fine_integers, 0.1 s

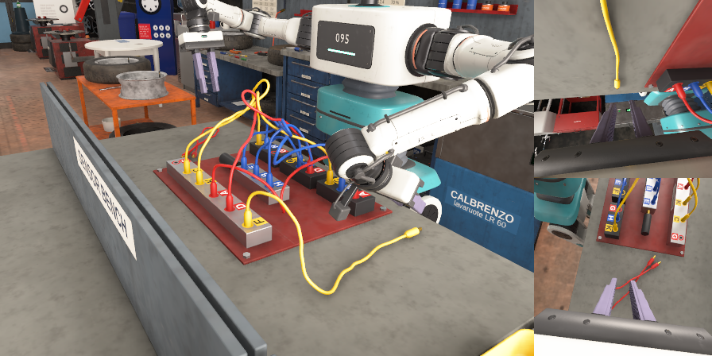R 330 -383 1051, -1 29 -96, 100 2 0, 30. L 254 347 957, -79 -13 -59, 17 -99 0, 30. Base. Camera 895 834 1342, -49 -77 -41, -84 54 1
32978,-38307,105076,-20342,-20853,-3054,3009,25438,34741,95717,27307,2329,-13790,3037,0,0,0

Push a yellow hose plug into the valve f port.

32962,-38310,105044,-20338,-20845,-3054,3009,24870,35205,93787,27387,997,-14750,3037,-10,1,1
